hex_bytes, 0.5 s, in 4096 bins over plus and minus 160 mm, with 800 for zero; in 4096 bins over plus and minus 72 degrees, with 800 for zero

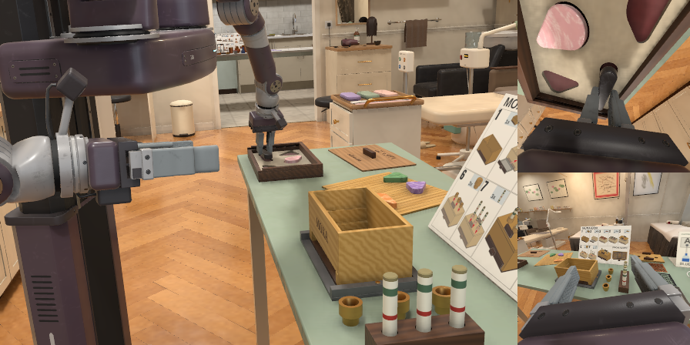R -83 151 625, 92 7 38, 39 -13 -91, 94. L -3 387 1651, -10 95 31, -96 0 -29, 21. Base. Camera 430, -1 27 96, 100 5 0

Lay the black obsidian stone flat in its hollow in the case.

8008008008008008000008277FB88D800800800FFF800800800
